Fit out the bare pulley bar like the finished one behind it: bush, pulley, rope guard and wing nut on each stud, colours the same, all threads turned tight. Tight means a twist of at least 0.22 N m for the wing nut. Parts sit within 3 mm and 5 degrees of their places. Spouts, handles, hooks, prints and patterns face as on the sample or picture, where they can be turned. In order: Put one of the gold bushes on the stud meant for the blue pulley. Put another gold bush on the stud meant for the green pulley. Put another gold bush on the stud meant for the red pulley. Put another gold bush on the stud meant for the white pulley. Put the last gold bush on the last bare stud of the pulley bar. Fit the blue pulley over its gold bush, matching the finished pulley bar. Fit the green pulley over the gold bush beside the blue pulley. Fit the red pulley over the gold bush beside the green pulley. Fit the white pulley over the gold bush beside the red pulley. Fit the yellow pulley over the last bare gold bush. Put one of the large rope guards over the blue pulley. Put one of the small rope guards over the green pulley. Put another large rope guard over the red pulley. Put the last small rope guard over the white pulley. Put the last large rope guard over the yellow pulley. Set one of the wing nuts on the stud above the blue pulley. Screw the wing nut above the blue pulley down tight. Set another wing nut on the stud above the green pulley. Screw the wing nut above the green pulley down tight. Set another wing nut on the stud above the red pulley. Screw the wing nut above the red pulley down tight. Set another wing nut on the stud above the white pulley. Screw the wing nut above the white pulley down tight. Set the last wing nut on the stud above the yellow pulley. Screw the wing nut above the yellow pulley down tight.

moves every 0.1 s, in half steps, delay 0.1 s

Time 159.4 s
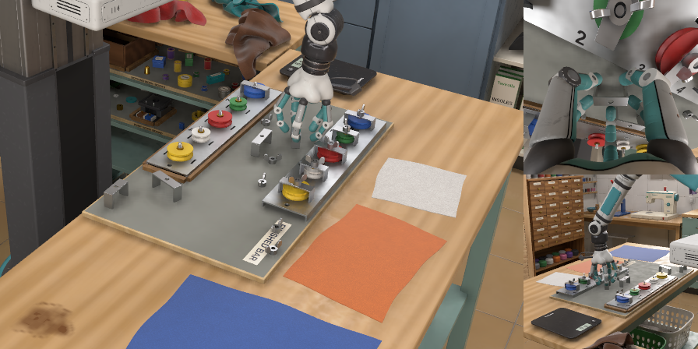C532 R537739682489599500420492441054t500465647i533489646m522529647r480528647l465488647e483598705

R496482500500498500500l504503499
R494464503500492500500
R483440514500474498500m496497499
R469428527500458498500m496497498l505503498
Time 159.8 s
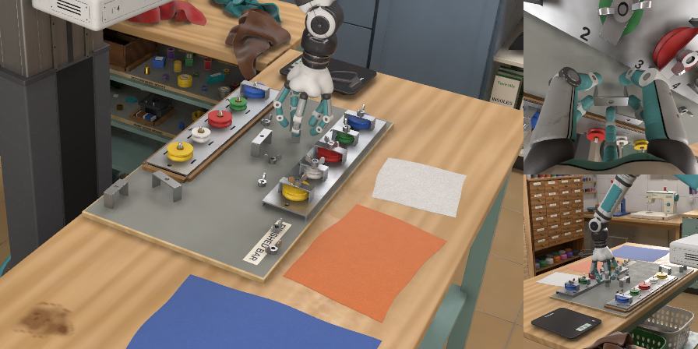C532 R536733683490599499425492434055t500465647i533489646m522529647r480528646l465489647e480592707

R447440548500446498500
R428462564500442500500
R417482571500440500500m495496498
R415494573502440500500l505503499
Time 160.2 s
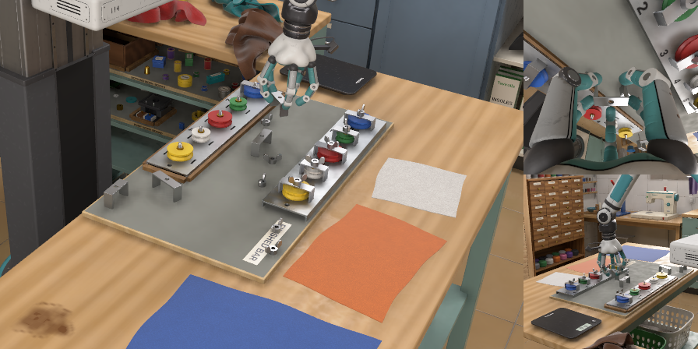C532 R522724695492600495458492410055t500465647i533489646m522530647r480528646l466489647e469579715

R416500575502440500500
R419504573502440500500
R428516562502444500500m494495498l506503498
R443532548502450500500
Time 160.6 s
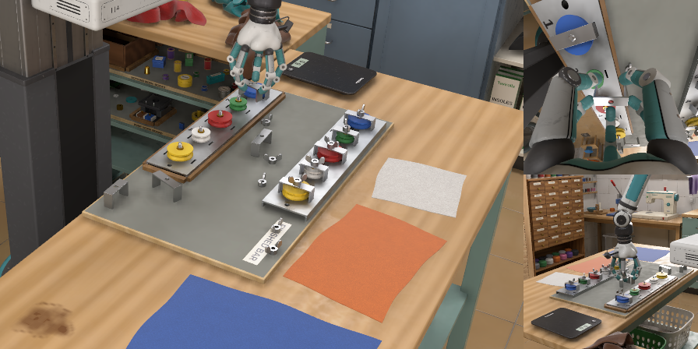C532 R506725711496600493501493400055t500465647i533489646m522529647r480528646l466489647e461573723

R467538526502468500500
R487536507500486500500m494495498l507504498
R498522500m494494498
Rl507504497
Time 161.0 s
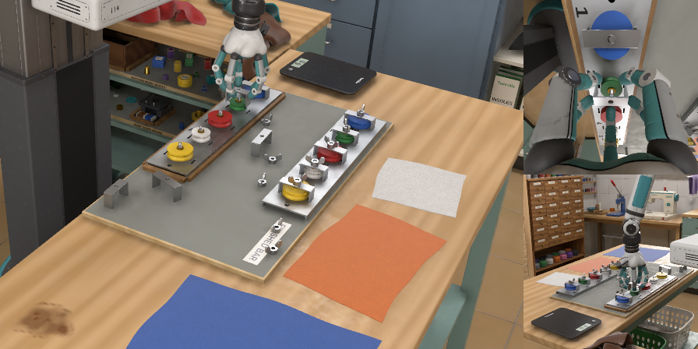C532 R502733714496600492516493402054t500465647i533489646m521529647r480528646l466488647e466576724

hold
hold
Rm493494497l507505497
R498498498
R498500498l508505497
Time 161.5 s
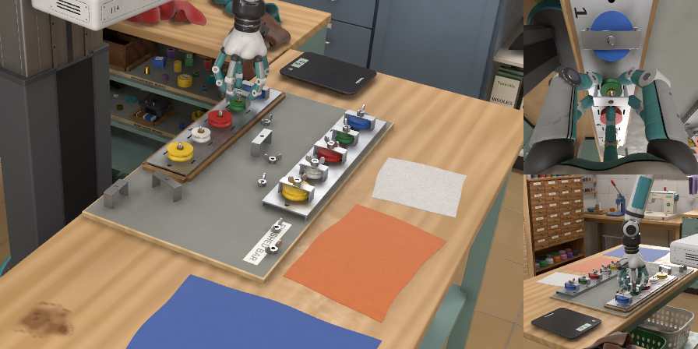C532 R502733714497600493516493401054t500465647i533489646m521529647r480528646l466489647e466576724

R498502498m493493497
R500504498
R498506498m492493497
R498508500
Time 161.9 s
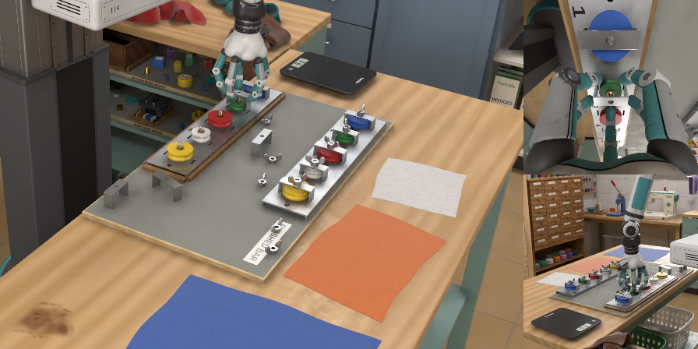C532 R502734714497600493516493401054t500465647i533489646m522529647r480528646l466489647e467577724

R496510500
R498510500
R498508498l509506497
Rm491493496
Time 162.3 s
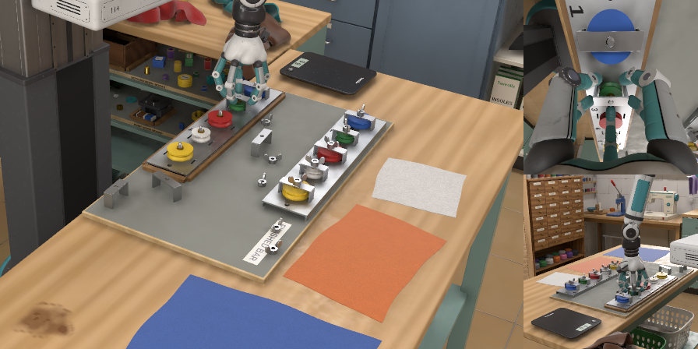C532 R502736714497600493516493401054t500465647i533489646m521529647r480528646l466489647e469578723

hold
hold
R496500500
R498502500t500498500i502500500m492494497r499501500l509505497
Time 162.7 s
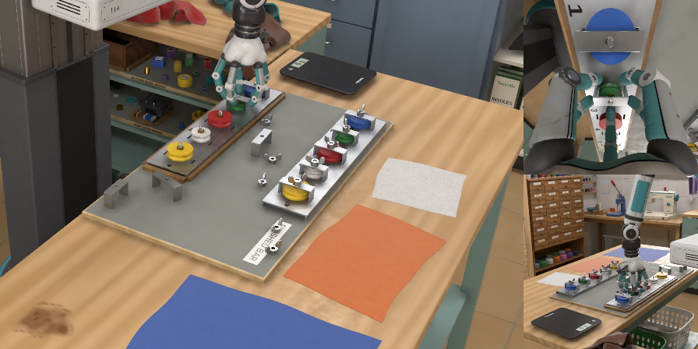C532 R502737714497600493516493401054t500465647i533489646m521529647r480528646l466489647e469578723

Rt500495500i505499500m494497497r497504500l505504497
Rt500492499i508498500m497501497r495507500l501503497
Rt500493499i508498500m498502497l499502497
Rt500495500i505498500m500502498l498502498
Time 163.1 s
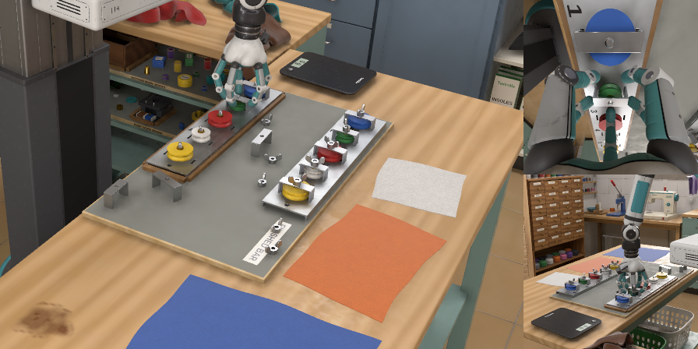C532 R502737714497600493516493401064t500458646i539487647m521531645r476533646l464489645e470579723

Rm500503499l497501499
Rm501503500l497500500
Rm502503501l497499501
Rm504502502l497497502
Rm504502502l497497502
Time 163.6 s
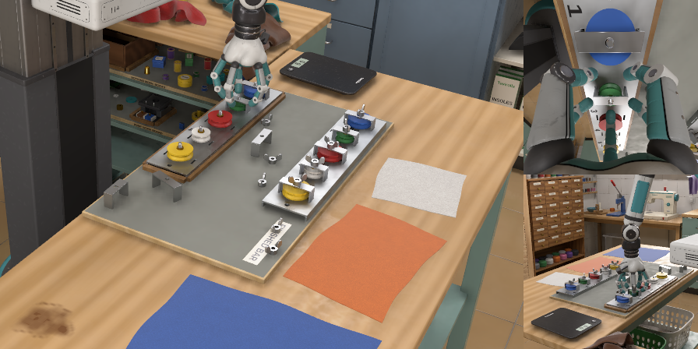C532 R502737714497600493516493401070t500456647i541486647m522534645r474535646l461489645e470579723

hold
R496496500t500499500i502500500m503502501r499502500l497498501
R496482500t500496500i504499500m503503500r498503500l496498500
R498468496500496500500
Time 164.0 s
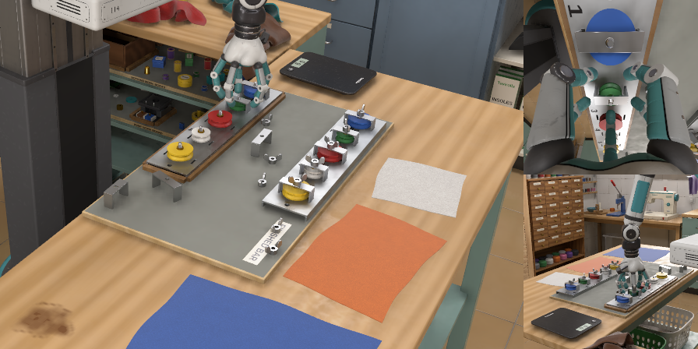C532 R502736714497600493516493401074t500455647i543486647m526536647r474536646l457486647e468578723

R502458484500476500500r498502500
R505456467498454500500
R509466449496438500500
R511480434496430502500
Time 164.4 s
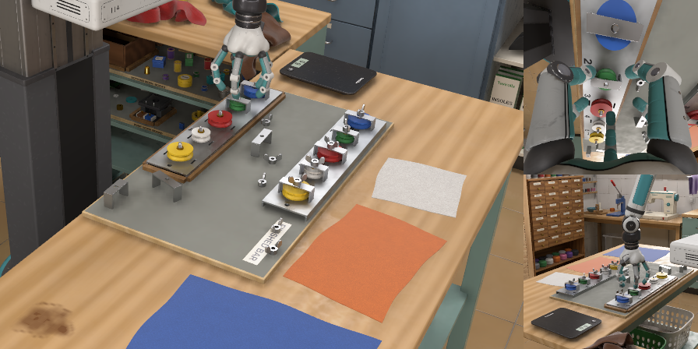C532 R503728708499600491544492410079t500452647i545485647m528538646r472538646l455485647e461573722

R514490428496426500500
R514496428496426498500
R513498432496428498500
R513498432494428499500
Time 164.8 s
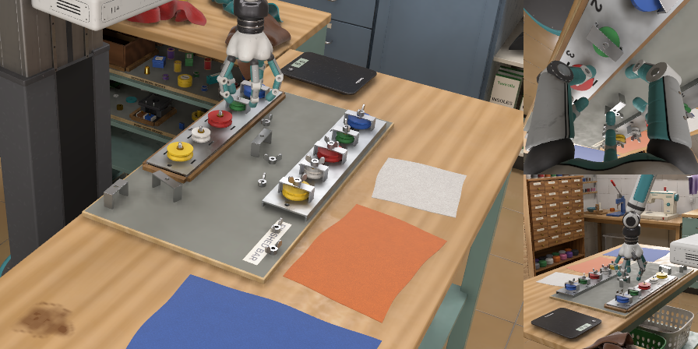C532 R507727692505599489583490446079t500452647i545485647m528538646r472538646l455485647e460574715

R511498436496434498500
R510500443496440498500
R508504447496444498500
R507510451498446498500
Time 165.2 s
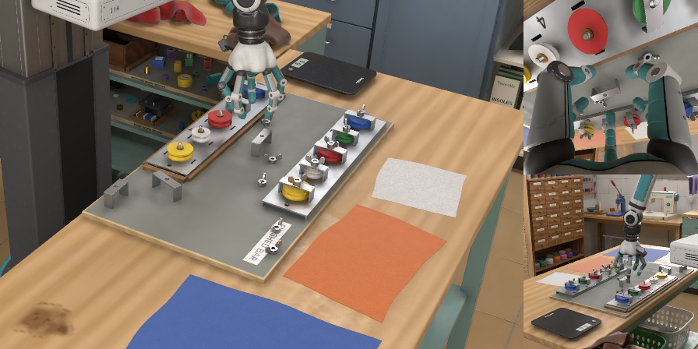C532 R510727680510599490599488488079t500452647i545485647m528538646r472538646l455485647e460575708

R507512453498448496500
R505516467498458496500
R500522484498470498500
R497518494498482500500
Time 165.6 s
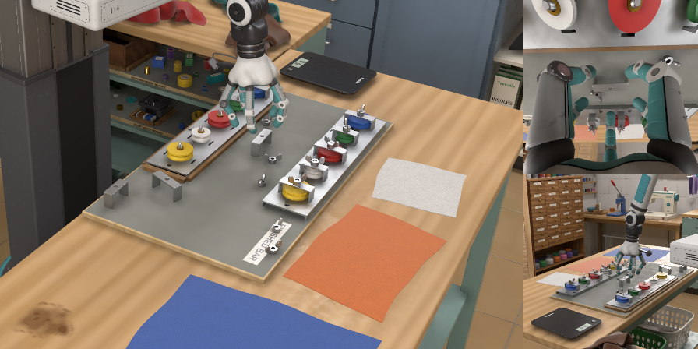C532 R512731673515599493597487519079t500452647i545485647m528538646r472538646l455485647e462579702

hold
R498498500
hold
hold
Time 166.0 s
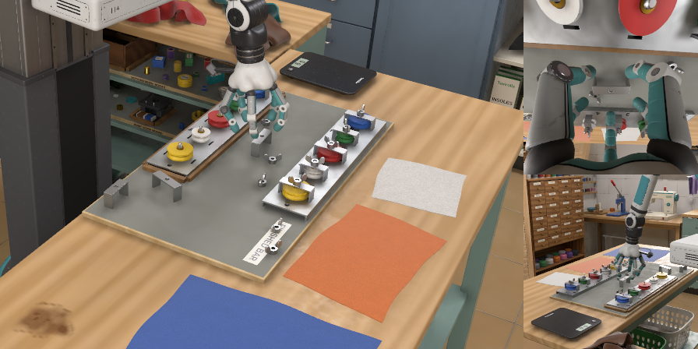C532 R512732673515599493597487522079t500452647i545485647m528538646r472538646l455485647e463579702

R498510500
R498526500
R498534500
R498532500
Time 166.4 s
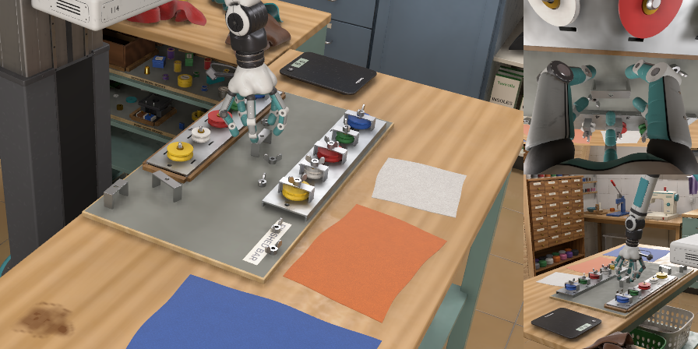C532 R512737673515599493597487522079t500452647i545485647m528538646r472538646l455485647e466582700

R496520500500498498500
R496508500
hold
Rt500501500i499500500
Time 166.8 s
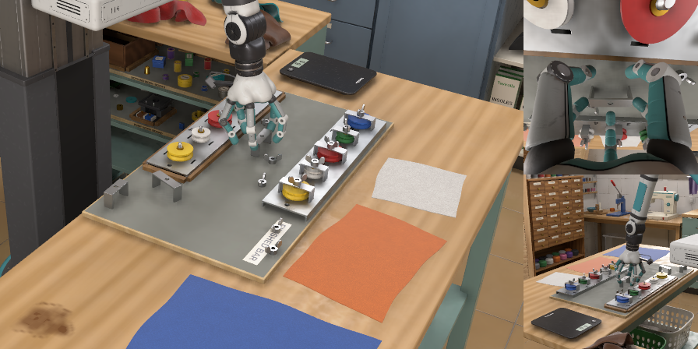C532 R512740673515599493596486523079t500452647i545485647m528538646r472538646l455485647e467584699

Rt500505500i496501500m498497500r503497500l504501500
Ri495502500m497496500r503496500l505502500
Rt500505500
Rt500503499i496501499r502497499l504501499
Rt500504499i495502499m497495499r503496499l506502499
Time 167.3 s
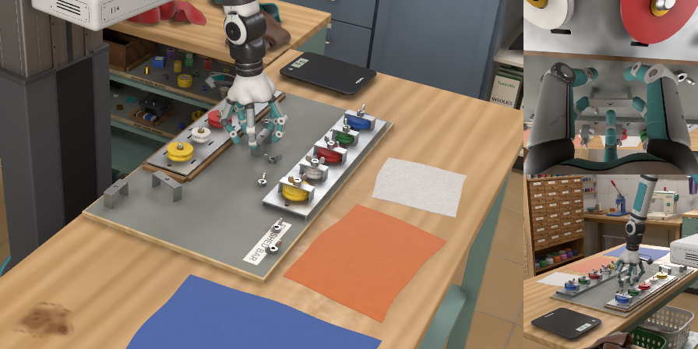C532 R512740673515599493596486523071t500457647i541487647m526536647r475535646l458486647e467584699

Rt500501500i499500500m498498500r500499500l502501500
Rt500499501i501500501l502502500
hold
Rt500499500m497498500l503502500
hold
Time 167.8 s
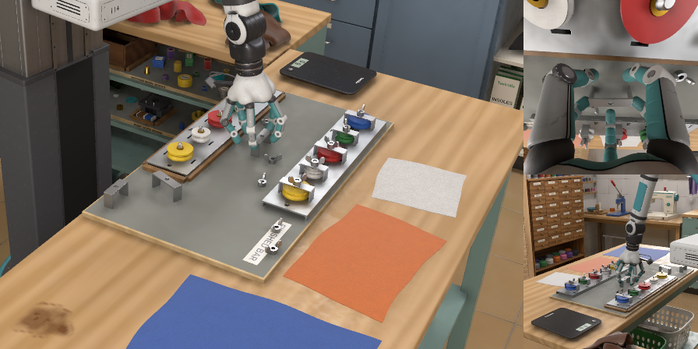C532 R512740673516599493596486523069t500458647i540487647m526536647r475533646l458486647e467584699

Rm497497500
R498488500500502500500m497497499r500501500l504502499
R498474500502506500500l504503499
R494466503502520500500m496496499
R491464507500536500500l505503499
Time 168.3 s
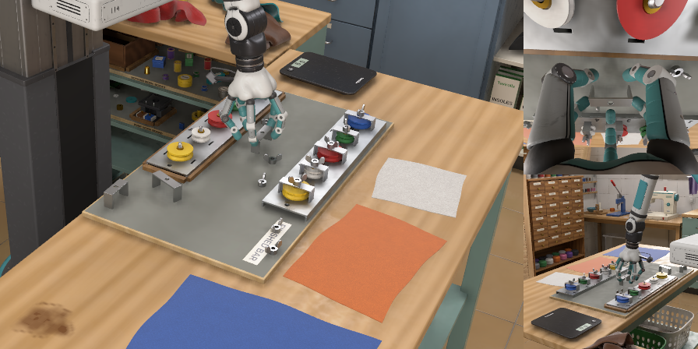C532 R511736673515599493598486516069t500458647i540487647m526535647r475534646l458486647e465581700

R489464511500548502500
R482468518500552502500l505503498
R476472525500556500500m495496498l506503498
R473478531502558500500
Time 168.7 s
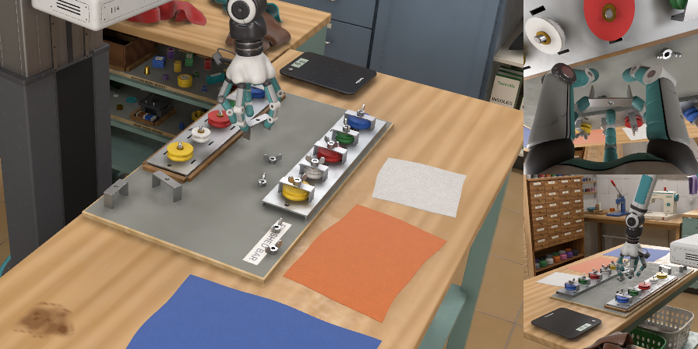C532 R508729677510599488597487479069t500458647i540487647m526535647r475534646l459486647e461576706

R469486533502562500500
R466492536502566500500m495495498
R464496538502570500500l506504498
R462498540502572500500m494495498
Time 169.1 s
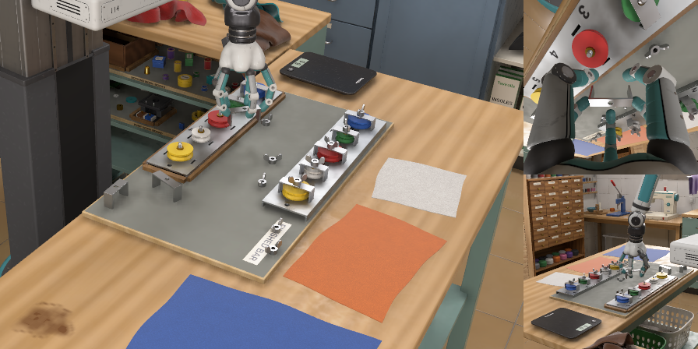C532 R502727684504599485577487437069t500458647i540487647m526535647r475534646l459486647e458573712

R460502542502574500500l507504498
R462504540502572500500
R467512534502568500500
R475520525502558500500l507505498
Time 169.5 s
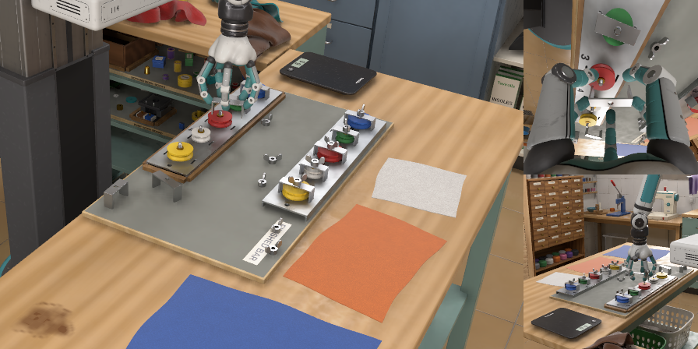C532 R494729693497599486535488407069t500458647i540487647m526535647r475534646l459486647e459573715

R485524514500540500500m493495498
R494522503500520500500
R498512498500508500500l508505498
hold
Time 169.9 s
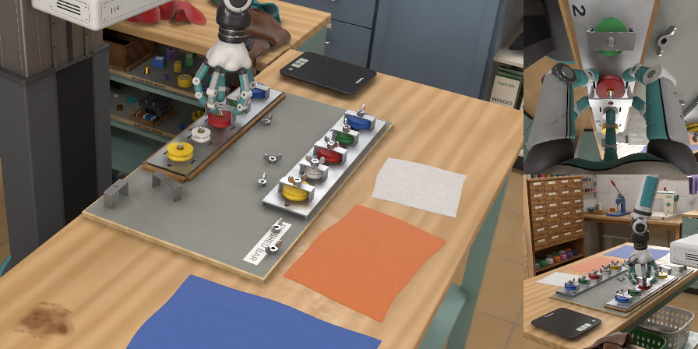C532 R492733695494599487516488402069t500458647i540487647m526535647r475534646l459486647e463575714

Rm493494498
hold
R498498500l509505498
Rm492494498
R498500500500498500500
R498504500m492493498l509506498
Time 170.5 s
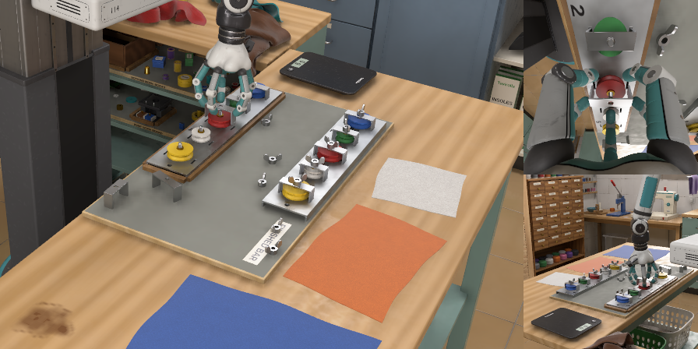C532 R492733695494599487516488402069t500458647i540487647m526535647r475534646l459486647e463576714

R498508500
R498508500l510506498
R498510500
R498510500m492492498
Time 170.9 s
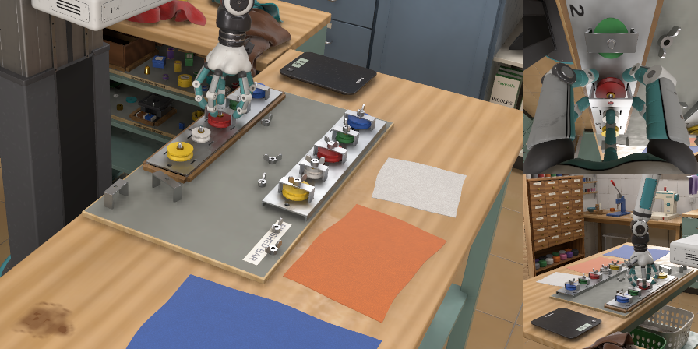C532 R492735695494599487517488402069t500458647i540487647m525535647r475534646l459487647e465577714

R498508500
hold
Rm491492497l510506497
Rm491491497
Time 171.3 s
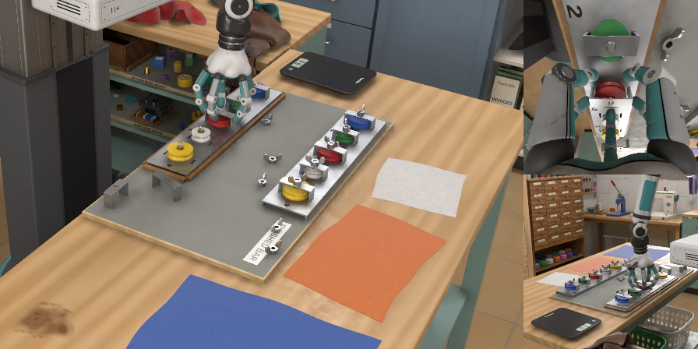C532 R493737695494599487517488402069t500458647i540487647m526535647r475534646l459487647e466578713

R496500498
hold
Rm491491496
R498498500l511506496
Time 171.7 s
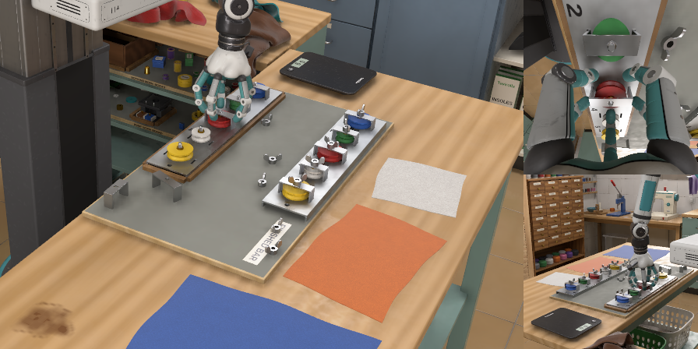C532 R492737695494599487517488402069t500458647i540487647m526535647r475534646l459487647e466578713

Rm490491496
R498500500
R498504500t500497500i503499500m492493497r499502500l509506497
Rt500494500i506498500m494497497r496505500l505505497
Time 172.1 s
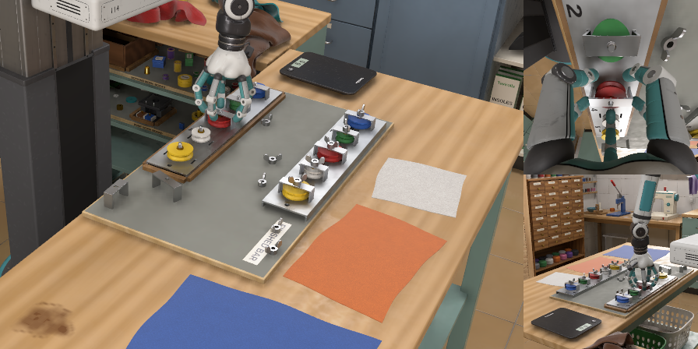C532 R492738695494599487517488402069t500457647i540487647m526535647r475534646l459486647e467578713

Rt500492500i509497499m496500497r495507500l501503497
Ri507498500m497501498l499503498
Rt500496500m498501499l499502499
Rm500501499l499501499
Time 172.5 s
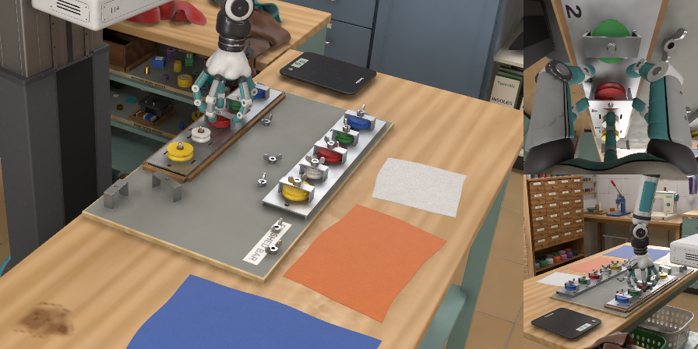C532 R492738695494599487517488402081t500450647i548485647m525537645r471541646l456488645e467579713

Rm501502500l498500500
Rm502502500l498499500
Rm502503501l497498501
Rm504503501l497497501
Rm503502501l497497501
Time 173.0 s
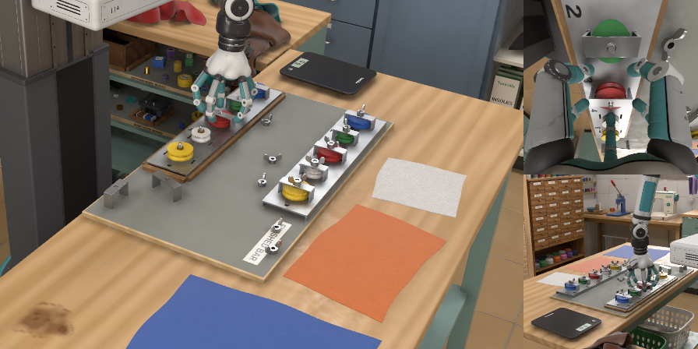C532 R492738695494599487517488402084t500449647i549485647m527540645r470541646l454486645e467579713

R498494498t500502500i497500500m500498501r501498500l502499501
R498480498t500505500i495501500m498496501r503496500l504501501
R493464495500502500500
R484450478500514500500t500505500i495502499m498496500r503496500l504502500
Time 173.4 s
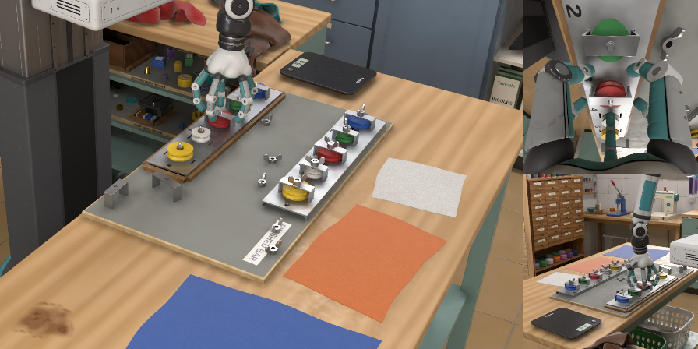C532 R493735695494599487517488402080t500452647i546485647m528539647r472539646l455485647e464576714

R471450455500526500500t500505500i495502500m497496500r503496500l504502500
R458466428498538500500t500501500i498501500m499499500r500499500l501501500
R450484413498544502500t500507498i489503497m493491497r506492498l511503497
R448496407498548502500t500502500i499500500m499499500r501499500l502500500
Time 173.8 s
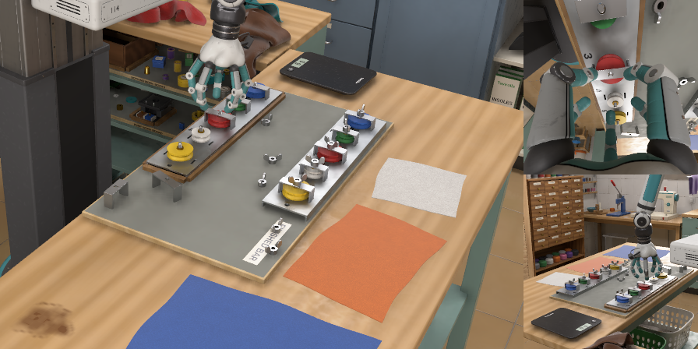C532 R486727683491599488495488401072t500456647i541487647m525535647r474536646l458487647e454572709

R446500407496548504500t500504499i494502499m497495499r503496499l505501499
R446500405496548504500t500499501i503499501m502503501r499502501l497499501
R446498405496548502500
R446498405498548502500
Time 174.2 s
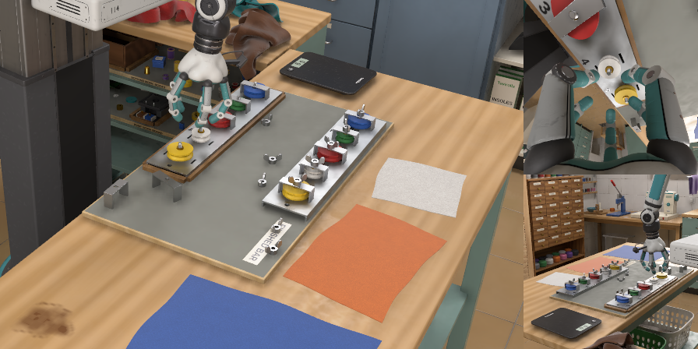C532 R475727663485599492461486409065t500459646i537488646m523532646r476533646l462488646e450574698

R446498405498546504500
R446498405498546504500
R446498407496548504500
R446500407498548504500
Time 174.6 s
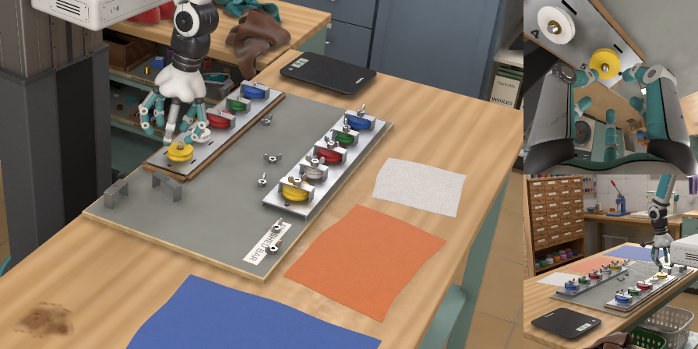C532 R463727643481598497433485428067t500458647i539487646m524534646r476534646l461487646e445578686

R446500407498546504500
R448500407498546504500
R448502409498546504500
R451508415500544502500
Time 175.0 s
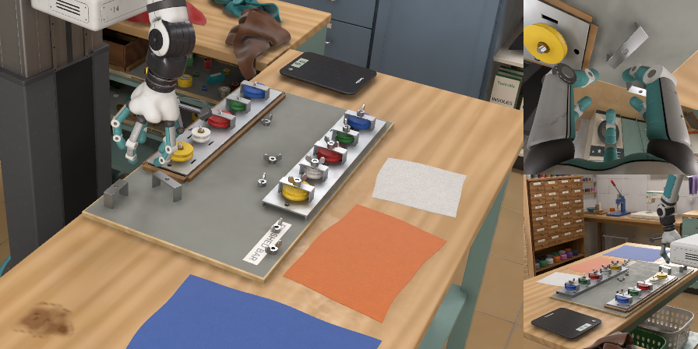C532 R452727623479598504412483456067t500458647i539487646m524534646r476534646l461487646e440585674

R458516430500538502500
R475524458498526502500
R490526483498516502500
R498514498
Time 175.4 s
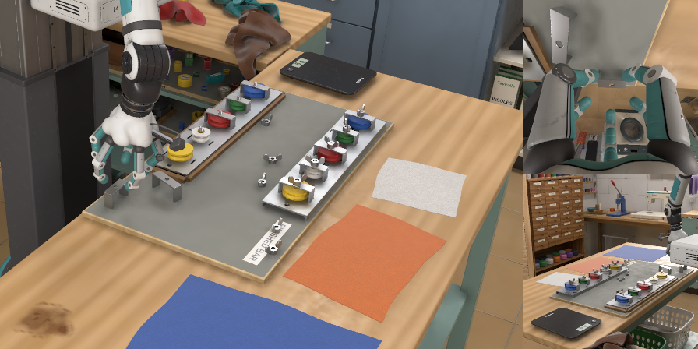C532 R445731611479597510404482478067t500458647i539487646m524534646r476534646l461487646e437592666

hold
hold
hold
hold
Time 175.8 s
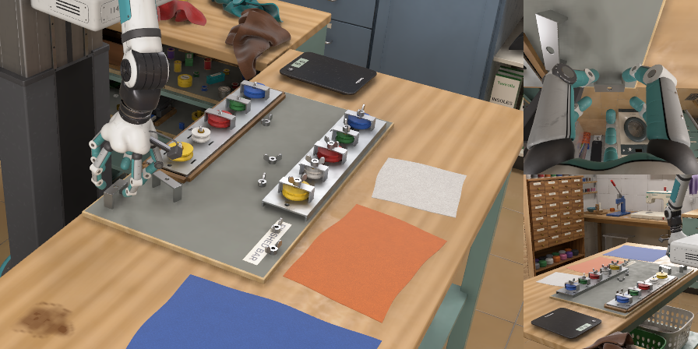C532 R445732611479597510404481480067t500458647i539487646m524534646r476534646l461487646e437592666

R500498504
hold
hold
hold
R500516502
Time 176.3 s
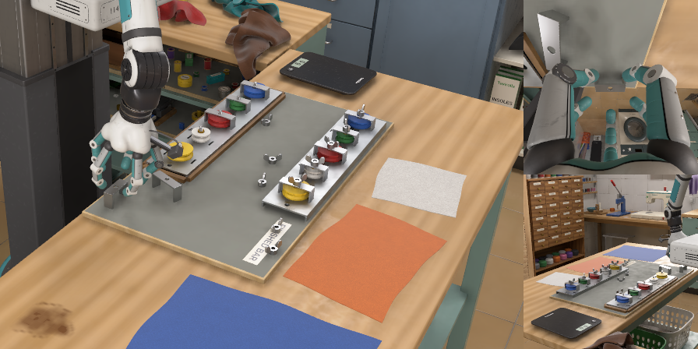C532 R445732611479597510404481480067t500458647i539487646m524534646r476534646l461487646e437592666

R502532502
R502536502
R500528502
R498516502
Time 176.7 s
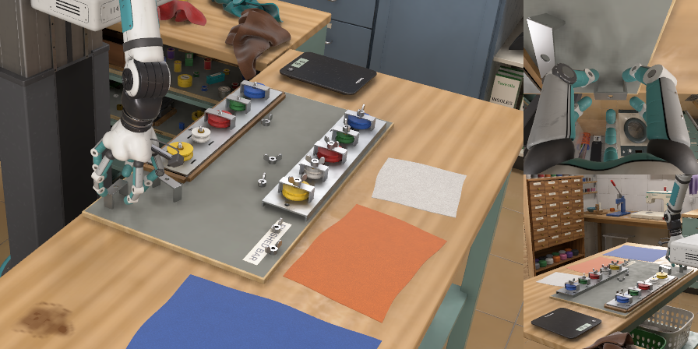C532 R446739611479597510404481480067t500458647i539487646m524534646r476534646l461487646e439597663

hold
hold
Rt500502500i499500500m500499500r501499500l501500500
Rt500505500i496501500m498496500r502496500l504501500
hold
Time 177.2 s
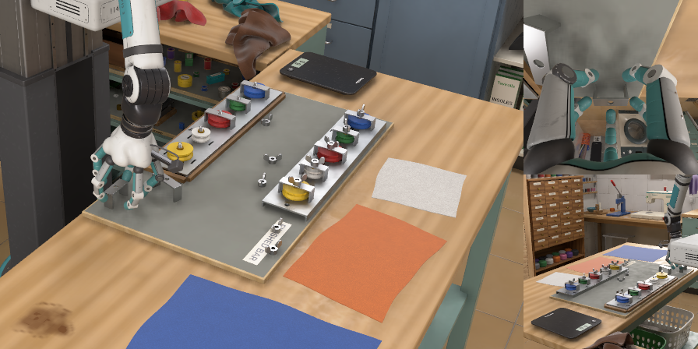C532 R445740611479597510404481480066t500459647i539487646m524534646r476534646l461487646e439597662

Rt500505500i496502500m498497500r502496500l504501500
Ri496502500m497497500r503497500l504501500
Rt500503499i496501499m497497499r503497499l504502499
Rt500503499i495501499m496495499r503496499l505502499
